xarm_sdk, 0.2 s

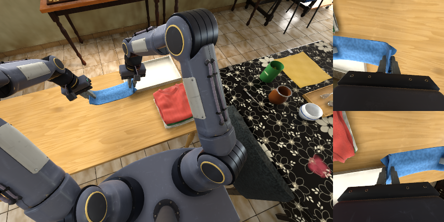R 544 -13 127, 3 23 -97, -5 97 23, 12. L 537 187 127, 5 -22 -97, -3 97 -23, 12. Base. Camera 35 -21 726, 45 -16 -88, -33 -94 0
right.set_servo_cartesian([544.2, -13.5, 127.0, 166.7, 2.5, -177.7])
right.set_gripper_position(93)
left.set_servo_cartesian([536.6, 187.2, 127.3, -166.9, 2.3, -178.0])
left.set_gripper_position(92)
base.move(0.0, 0.0, 0.0)

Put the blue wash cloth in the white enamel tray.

right.set_servo_cartesian([565.6, -42.3, 129.3, 166.9, 2.9, -178.2])
right.set_gripper_position(65)
left.set_servo_cartesian([557.4, 159.6, 129.4, -166.7, 2.7, -178.0])
left.set_gripper_position(64)
base.move(-0.1, -0.1, 0.0)
